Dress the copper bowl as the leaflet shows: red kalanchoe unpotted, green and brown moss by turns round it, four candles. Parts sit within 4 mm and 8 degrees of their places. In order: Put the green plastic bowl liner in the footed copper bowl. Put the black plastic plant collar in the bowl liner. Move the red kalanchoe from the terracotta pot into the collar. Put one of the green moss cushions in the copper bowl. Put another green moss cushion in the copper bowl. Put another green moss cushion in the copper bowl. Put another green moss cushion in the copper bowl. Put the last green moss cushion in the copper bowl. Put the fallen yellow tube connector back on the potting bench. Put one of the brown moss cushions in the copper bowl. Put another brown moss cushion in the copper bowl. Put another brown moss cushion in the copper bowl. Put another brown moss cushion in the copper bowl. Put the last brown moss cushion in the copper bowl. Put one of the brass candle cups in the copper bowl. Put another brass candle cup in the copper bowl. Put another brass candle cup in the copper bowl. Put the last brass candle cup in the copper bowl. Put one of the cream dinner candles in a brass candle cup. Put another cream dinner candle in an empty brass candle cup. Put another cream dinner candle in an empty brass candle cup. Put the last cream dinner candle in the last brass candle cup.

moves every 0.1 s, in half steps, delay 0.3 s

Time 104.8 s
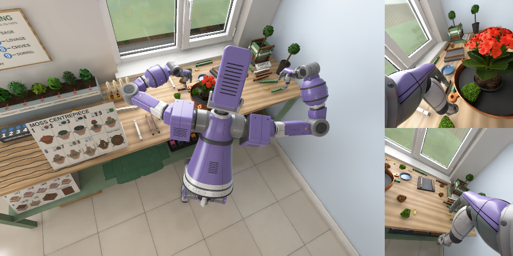C557 R657704464500600500495500600043t515507625i515586625m507543575r490540566e682701386 L519749494521597487450500414032t515486624i515420625m506457574r490460566e439710431

L474526520502536501500
L472526521500536500500
L472526521500536500500e516506525
L472526521500536500500
L472526521500536502500
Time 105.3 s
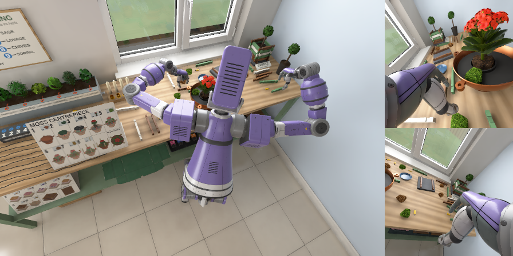C557 R657704464500600500496500600043t515507625i515586625m507543575r490540566e682701386 L511755500516597482424500435032t515486624i515420625m506457574r490460566e441713434

L472526521500536502500
L474524520500534500500
L479520515500528500500
L486514509500520500500
L491508506500512502500
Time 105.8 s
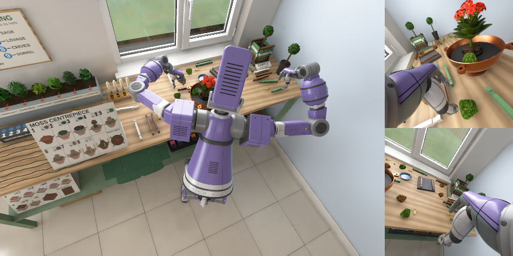C557 R657704464500600500496500600043t515507625i515586625m507543575r490540566e682701386 L503762505509597477407500464032t515486624i515420625m506457574r490460566e447716442

hold
hold
L500500500
L500502498
L502516483500498500500
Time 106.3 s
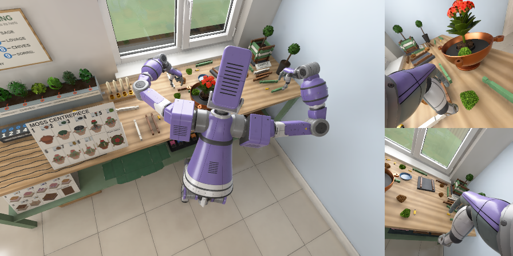C557 R657704464500600500495500600043t515507625i515586625m507543575r490540566e682701386 L500765507506597476403500477032t515486624i515420625m506457574r490460566e451718447

L506534466500496500500
L506548455500494500500
L506554455
L506552466
L504542483500498498500e493506489
L501524494
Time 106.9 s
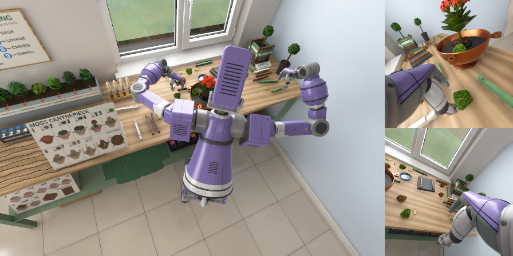C557 R657704464500600500495500600043t515507625i515586625m507543575r490540566e682701386 L501771501506597477403499474032t515486624i515420625m506457574r490460566e447720441

hold
hold
hold
Lt500495500i500505500
hold
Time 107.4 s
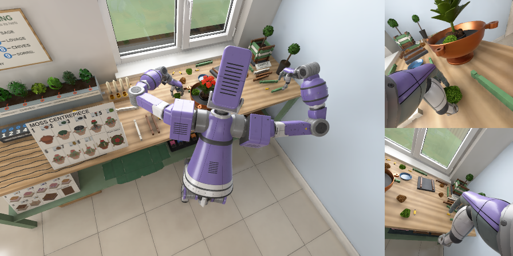C557 R657704464500600500495500600043t515507625i515586625m507543575r490540566e682701386 L502780496507597477404500473032t515486624i515420625m506457574r490460566e445722438

Lt500495500i500505500
Lt500496500i500505500
Lt500496500i500505500
Lt500498499i501504499
Lt500496499i501504499m500500497r500500498
Lr500500497
Lt500493499i500505499m500500497
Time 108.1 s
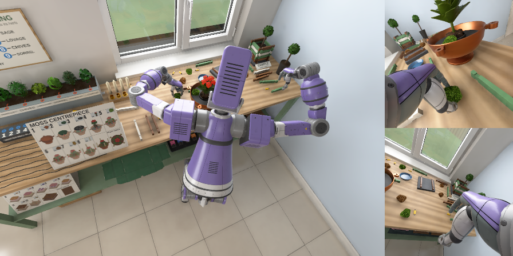C557 R657704464500600500496500600043t515507625i515586625m507543575r490540566e682701386 L502780496507597477404500473025t515481625i515426626m506457574r490460566e445722438

Li500506499m500500497r500500497
Lm500500497r500500497
Lm500500497
Lm500500497r500499498
L500482500
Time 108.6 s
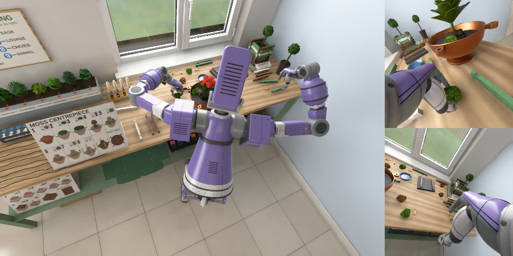C557 R657704464500600500496500600043t515507625i515586625m507543575r490540566e682701386 L502780496507597477404500473023t515480624i515427625m506456570r490460562e445722438

L500450500
L502424508
L505414519500502502500
L506408536
L508412552500504500500e533472546
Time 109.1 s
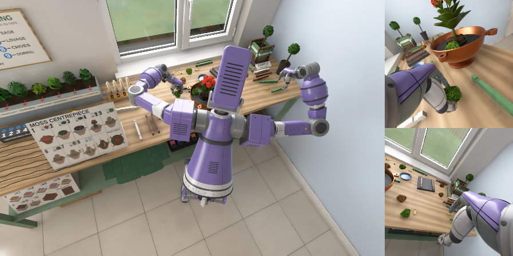C557 R657704464500600500495500600043t515507625i515586625m507543575r490540566e682701386 L502773496507597477404500473022t515480624i515428625m506456566r490459559e444720438

L512422561e546470557
L521428563500504500500e554470557
L538442557500506500500
L556458549500508500500
L577476540500508502500
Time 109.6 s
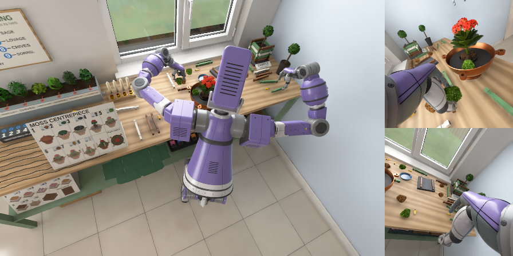C557 R657703464500600500495500600043t515507625i515586625m507543575r490540566e682701386 L504750509506597477403500475021t515479624i515428625m506456566r490459559e451713447

L592490532500510502500
L599498520500510500500
L598500506502510500500
L591500485502508500500e534498515
L588500461500506500500e511498504
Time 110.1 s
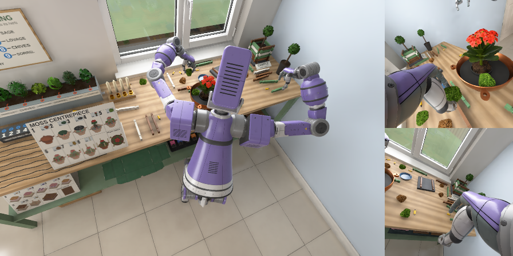C557 R657704464500600500496500600043t515507625i515586625m507543575r490540566e682701386 L523742520504597476401500483021t515479624i515429625m506456566r490459559e470709462

L573500450500504500500e495502497
L558500456502504500500e498504500
L536500471e495502497
L515500486
hold
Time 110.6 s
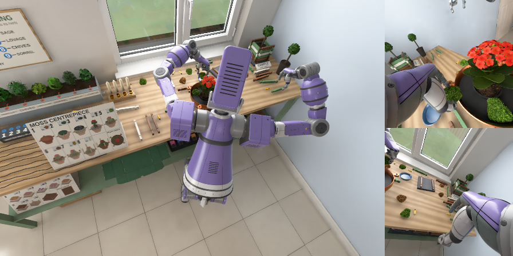C557 R657704464500600500495500600043t515507625i515586625m507543575r490540566e682701386 L546742513502597476401499490021t515479624i515429625m506456566r490459559e479709466

hold
hold
L500520482498500499500
L500540463t501496500
L498550464
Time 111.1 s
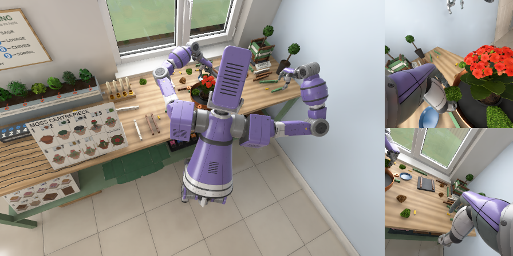C557 R657704464500600500495500600043t515507625i515586625m507543575r490540566e682701386 L549742510502597477400500490021t515479624i515429625m506456566r490459559e478709466

L498546476
L501538487
L501528494
L500522500
L500520500
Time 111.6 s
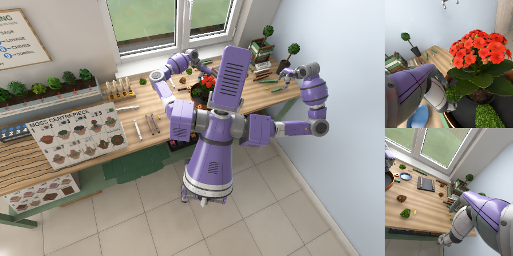C557 R657704464500600500495500600043t515507625i515586625m507543575r490540566e682701386 L549753503503597476400500490021t516478624i515429625m506456566r490459559e473714463

L500512500
L500504500
hold
hold
Lt500498500i500502500
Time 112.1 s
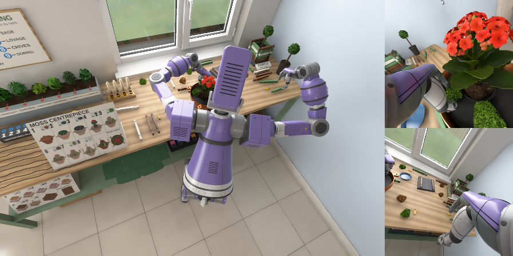C557 R657704464500600500496500600043t515507625i515586625m507543575r490540566e682701386 L549757502503597476400500490021t516478624i515429625m506456566r490459559e472717463

Lt500501500i500501500
Li500499500
Lt500502500i500498500
Lt500502500i500497500
Lt500503500i500497500
Lt500506500i500495500m500500503r500501502
Li500495500m500500505r500501504
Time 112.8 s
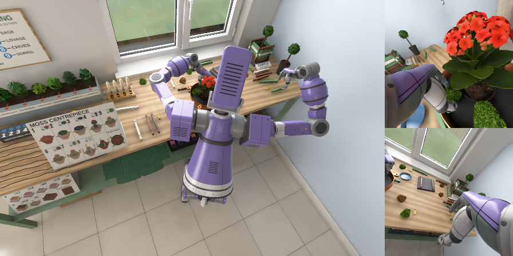C557 R657704464500600500495500600043t515507625i515586625m507543575r490540566e682701386 L549757502503597476400500490023t516480624i515427625m506456566r490459559e472717463

Lm500500506r500501505
Lm500500505r500500504
hold
hold
Lr500500501
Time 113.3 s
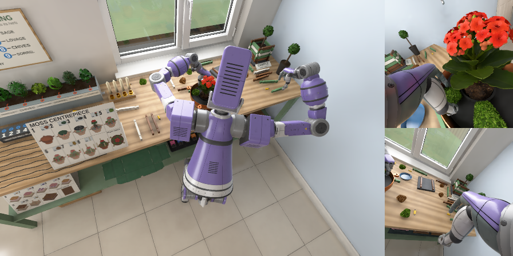C557 R657704464500600500495500600043t515507625i515586625m507543575r490540566e682701386 L549757502503597476400500490032t515486624i515421625m506457572r490460564e472717463

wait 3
L500488500
L499466502
L499448513e508468506
L498442527
L497446533
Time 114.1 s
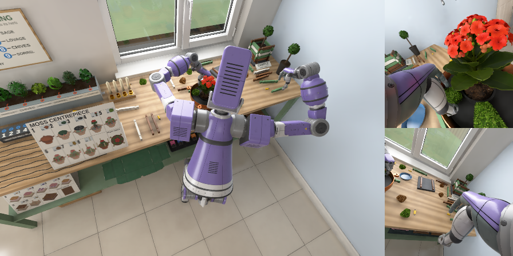C557 R657704464500600500495500600043t515507625i515586625m507543575r490540566e682701386 L549756502503597476400500490033t515487624i515421625m506457574r490460566e472717463

L499460529
L498476519
L498490511
hold
L500500500
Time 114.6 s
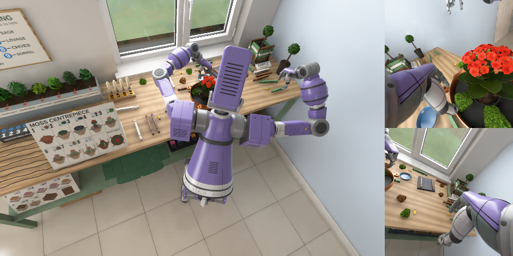C557 R657704464500600500496500600043t515507625i515586625m507543575r490540566e682701386 L549743509503597476400500490033t515487624i515421625m506457574r490460566e477710466

hold
L482502502500494502500
L450508507500482502500
L422514510500472500500
L404518512500466498500e422508454
L398520513500464500500e425502452
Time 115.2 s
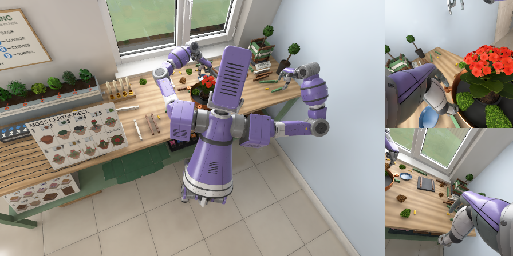C557 R657704464500600500496500600043t515507625i515586625m507543575r490540566e682701386 L547742510502597476401500488033t515487624i515421625m506457574r490460566e477709466

L398518513500464500500e433506450
L398518513500464500500e439506448
L394518512500464500500e442500446
L394518512500464500500
L396518514500464500500
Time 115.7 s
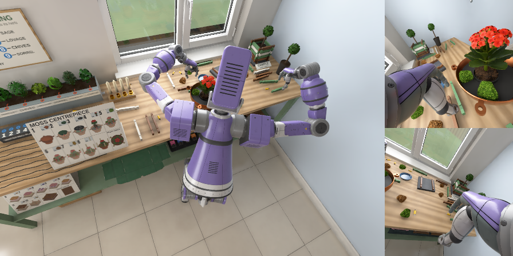C557 R657704464500600500495500600043t515507625i515586625m507543575r490540566e682701386 L523747513510597478409500459033t515487624i515421625m506457574r490460566e458711454

L400518513500464502500
L398518513500464502500
L396518512500462500500
L396520512500464500500
L394520514500464500500
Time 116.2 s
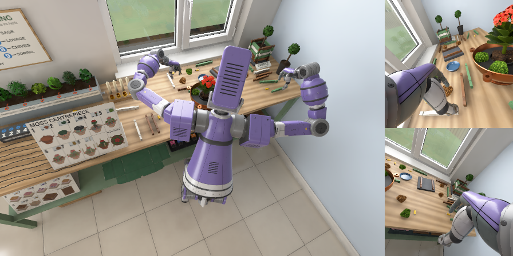C557 R657704464500600500495500600043t515507625i515586625m507543575r490540566e682702386 L495752517517597483428500430033t515487624i515421625m506457574r490460566e445712441

L400518513500464500500e485496473
L400518513500464502500e488494474
L398518511500464502500e491496486
L396518512500462500500
L396518514502462500500
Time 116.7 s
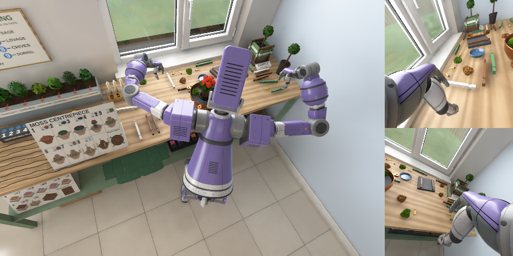C557 R657704464500600500495500600043t515507625i515586625m507543575r490540566e682701386 L466757520522597489456500410033t515487624i515421625m506457574r490460566e440713431

L400520513500464502500
L400518511500464502500
L412516510500468502500
L429514510500474502500
L452508507500482502500
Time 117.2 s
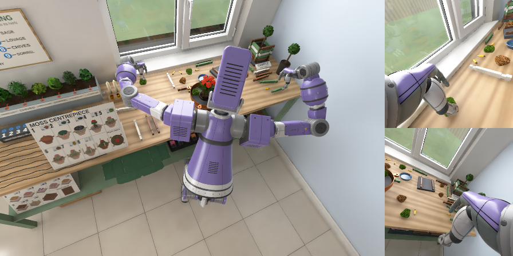C557 R657704464500600500495500600043t515507625i515586625m507543575r490540566e682702386 L438762524525597498490500400033t515487624i515421625m506457574r490460566e439713430

L482504504
hold
hold
hold
L519516502
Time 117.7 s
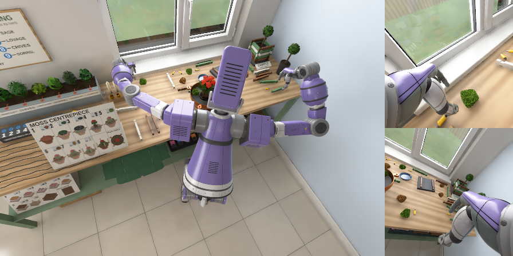C557 R657704464500600500495500600043t515507625i515586625m507543575r490540566e682702386 L422765526524597503510500401033t515487624i515421625m506457574r490460566e441715433

L540534505
L548550505
L548556505
L534552504
L519542504e505506505
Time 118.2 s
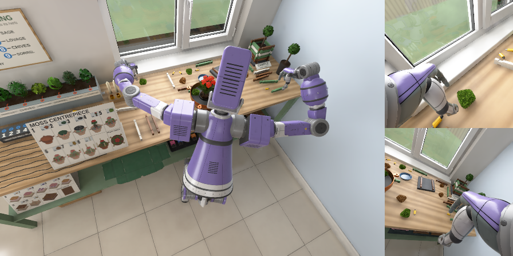C557 R657704464500600500495500600043t515507625i515586625m507543575r490540566e682702386 L426768527524597503510500401033t515487624i515421625m506457574r490460566e440716432

L506522501
hold
hold
hold
Lt499497500i500502500
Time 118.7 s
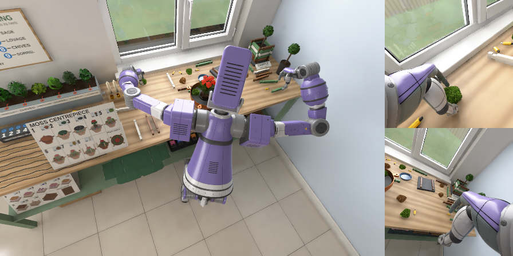C557 R657704464500600500495500600043t515507625i515586625m507543575r490540566e682701386 L434780528524597503510500401033t515487624i515421625m506457574r490460566e440718432

Lt499495500i500505500
L500500500t500495500
Lt500495500i500504500
Lt500496500i500504500
Lt500501500i500501500
Lt500497500i500503500r500500499
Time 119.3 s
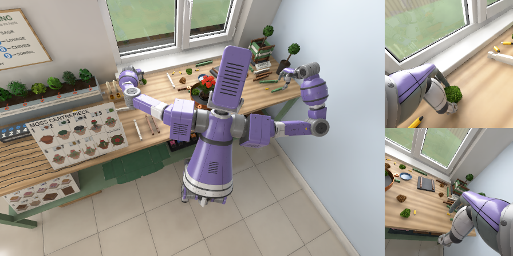C557 R657704464500600500496500600043t515507625i515586625m507543575r490540566e682701386 L434780527524597503510500401027t515483624i515425625m506457574r490460566e440718432

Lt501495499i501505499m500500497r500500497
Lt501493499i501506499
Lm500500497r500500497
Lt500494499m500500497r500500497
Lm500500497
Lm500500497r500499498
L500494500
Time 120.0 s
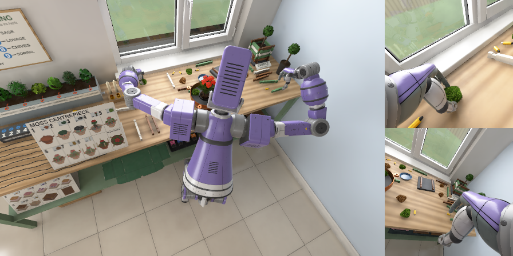C557 R657704464500600500495500600043t515507625i515586625m507543575r490540566e682701386 L434780527524597503510500401023t515480624i515427625m506457571r490460563e440718432

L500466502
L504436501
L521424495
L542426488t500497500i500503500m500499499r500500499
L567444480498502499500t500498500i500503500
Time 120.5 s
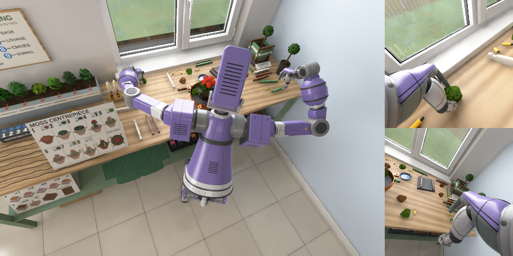C557 R657704464500600500495500600043t515507625i515586625m507543575r490540566e682701386 L434777528524597503510500401022t515479624i515427625m507457567r490459560e440717431

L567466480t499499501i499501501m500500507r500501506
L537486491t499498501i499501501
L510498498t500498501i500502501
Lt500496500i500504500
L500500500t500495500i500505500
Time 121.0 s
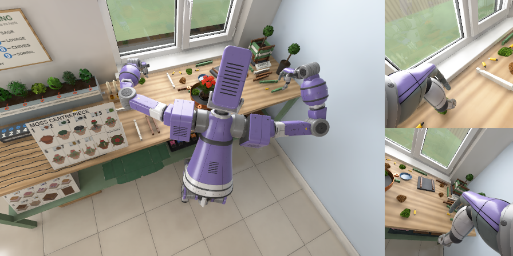C557 R657704464500600500496500600043t515507625i515586625m507543575r490540566e682701386 L446761524524597502510500400014t515474624i516433625m507456568r490459560e436711425

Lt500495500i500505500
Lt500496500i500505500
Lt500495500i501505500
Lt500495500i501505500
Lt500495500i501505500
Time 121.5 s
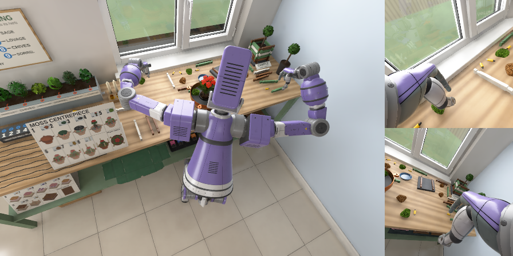C557 R657704464500600500495500600043t515507625i515586625m507543575r490540566e682701386 L447760524524597502509499400006t515469624i515438626m507456574r490460566e436711425

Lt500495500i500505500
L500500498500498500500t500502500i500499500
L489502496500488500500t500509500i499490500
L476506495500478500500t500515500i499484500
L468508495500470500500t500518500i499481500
